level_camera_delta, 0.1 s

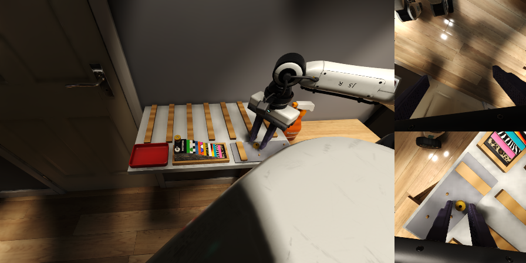R 214 420 357, 1 100 0, -60 0 80, 32. L -404 204 16, 0 100 0, -76 0 -65, 128. Base. Head -40 46. Camera 459, 0 72 70, 100 0 0

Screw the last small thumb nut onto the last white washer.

R500513500500500500500
